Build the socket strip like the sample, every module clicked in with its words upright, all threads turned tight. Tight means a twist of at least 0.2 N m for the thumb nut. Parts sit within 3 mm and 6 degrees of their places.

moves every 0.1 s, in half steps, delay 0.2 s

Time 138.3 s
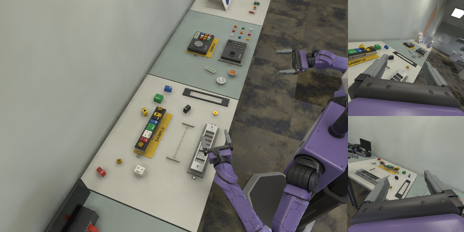C553 R627712496400507497495458591094e754748516 L545740410488507599597481513094e602780304

hold
R500496500 L500496500
R500486500e500486500 L500486500e500486500
R500472500e500472500 L500472500e500472500
R500454500e500456500 L500454500e500456500
R500440500e499444502 L500440500e497444500
R500432500e496438502 L500432500e496438499
R500434500e499438502 L500434500e497438500
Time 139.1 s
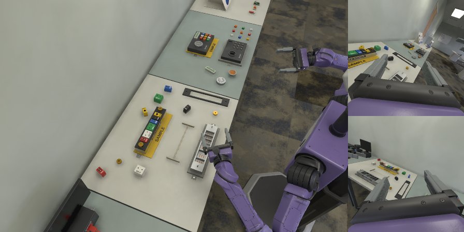C553 R627708496400507497495458591094e754742516 L545735410488507599597481513094e602774304

R500436500e499438502 L500436500e497438500
R500440500e500440500 L500438500e500440500
R500440500e500440500 L500440500e500440500
R500442500e501442498 L500442500e503442500
R500438500e500440500 L500440500e500440500
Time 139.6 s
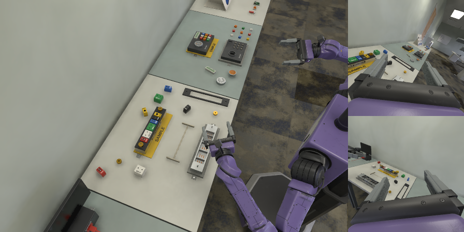C553 R627695496400507497495458591094e753730517 L545722410488507599597481513094e601762304

R500442500e501442498 L500442500e500442500
R500442500e501444498 L500442500e500442500
R500444500e501444498 L500444500e500442500
R500444500e501444498 L500446500e503444500
R500452500e505448497 L500452500e506446499
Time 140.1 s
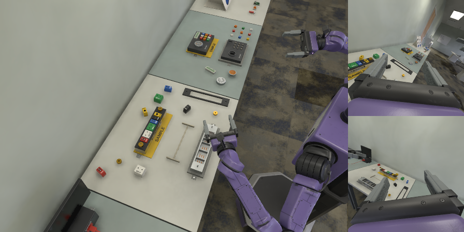C553 R627684496400507497495458591094e753718517 L545711410488507599597481513094e601751304

R501466498e505460497 L500466500e507460501
hold
hold
hold
R499498502 L500498500
